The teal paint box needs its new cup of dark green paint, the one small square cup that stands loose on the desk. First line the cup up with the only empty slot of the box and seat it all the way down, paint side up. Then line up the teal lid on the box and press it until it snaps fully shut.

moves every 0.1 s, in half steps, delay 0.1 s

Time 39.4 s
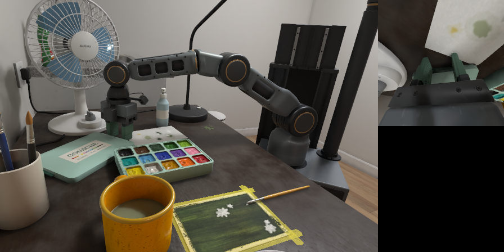C521 R449574414500600500591500458044e532519431

R500488500
R498486501
R498486501
R498488501
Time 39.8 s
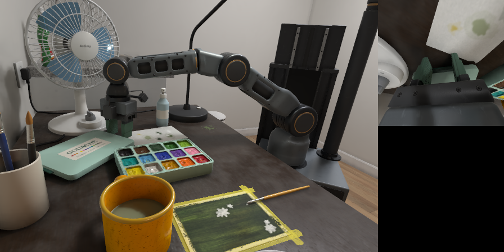C521 R449572414500600500591500458044e532519431

R500492500
hold
R500498500
hold
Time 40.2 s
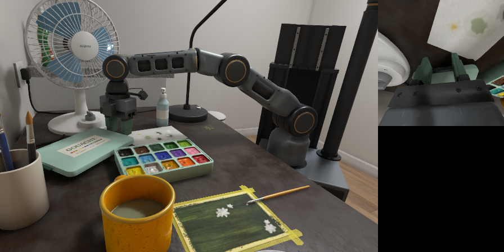C521 R449570414500600500591500458044e532519431

hold
R500488500
R500474500
R500460500
R504454501500502500500
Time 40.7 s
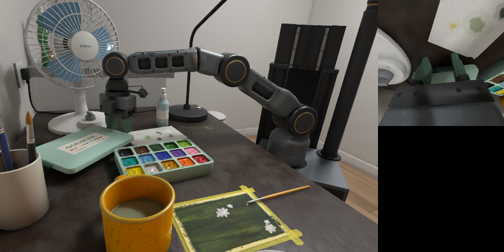C521 R449568414500600500591500458044e532519431

R523458492500508500500
R549470484500514500500
R572484474498520501500
R583494470498522501500
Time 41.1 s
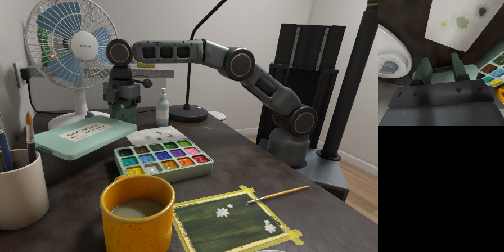C521 R454560413500600500588500453044e537512431

R586498467499524498500
R588498467499524498500
R587498469499524498500
R587498469500526500500
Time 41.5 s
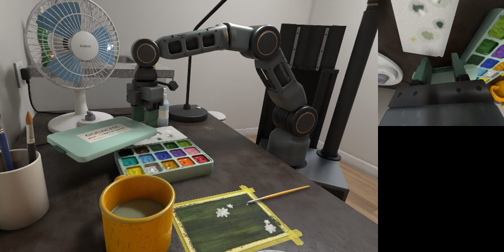C521 R472559406500600500579500438044e552497431

R586500467500526500500
R586500467499524498500
R586498467499524498500
R586498467499524498500
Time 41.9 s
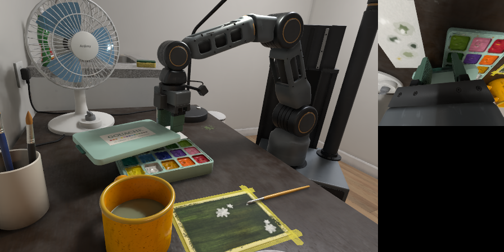C521 R491559399500600500565500424044e567488432

R583498470500522500500
R577500472500522500500
R561506475498518501500
R545512483497514499500
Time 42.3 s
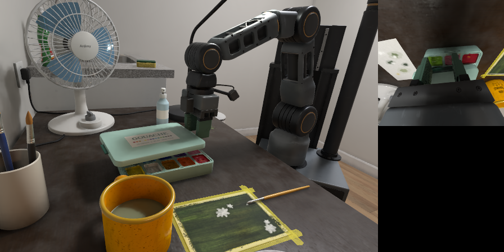C521 R509559393499600500551501414044e579484434

R524518490
R509520497500502500500
R502514499
hold
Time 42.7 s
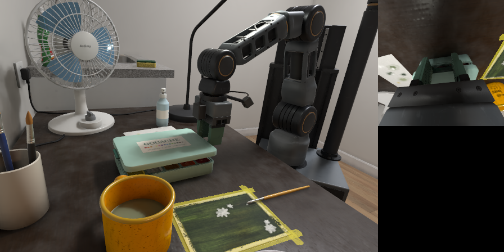C521 R516563390500600500545500411044e582483434

hold
R499506498499500503500
R499514498497500505500
R499516498497500505500
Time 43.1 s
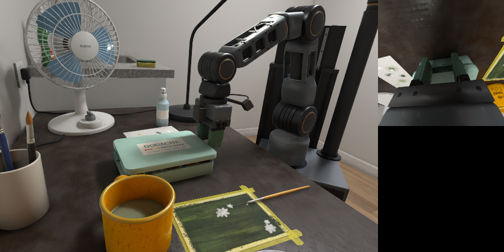C521 R516564390499600499545500411044e581483434

R500516500
R499512498499500503500
R497510499
R497504499500500500500
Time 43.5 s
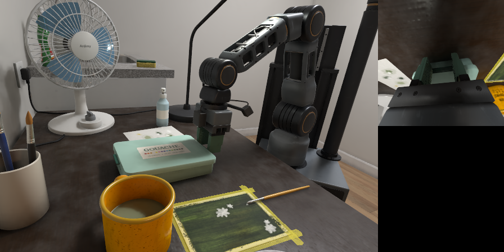C521 R515567390497600498545500411044e581483434

R496502499
R497500499501500497500
R500502500503500495500
R500502500501500497500
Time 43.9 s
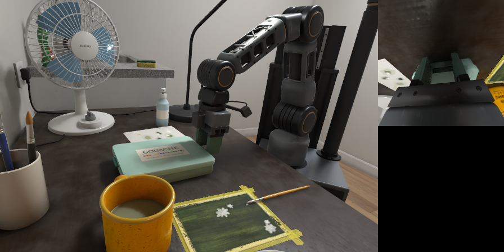C521 R515568390499600499545500411044e580484433

hold
hold
R500500500500500500510
hold
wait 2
